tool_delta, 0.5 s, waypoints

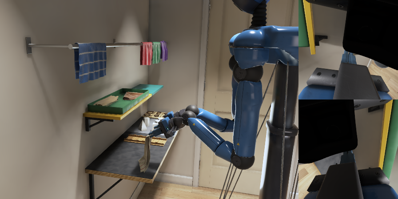R 51 489 1443, -85 49 16, -48 -87 13, 3. L 22 490 1341, -81 50 30, 48 86 -13, 3. Base. Camera 1468, 0 22 98, 100 -2 0

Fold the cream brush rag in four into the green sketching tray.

R477556485499500500497 L524444488501500500497 B500500500
